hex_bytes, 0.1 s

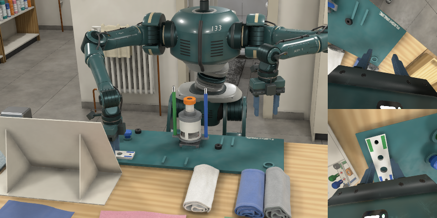R -212 858 1587, 0 100 0, 19 0 98, 43. L 327 719 1588, 0 100 -1, 99 0 14, 56. Base. Camera 886, -2 40 92, 100 4 0

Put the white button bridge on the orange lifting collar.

8008007B8800800800B198008008008008008007D1800800800
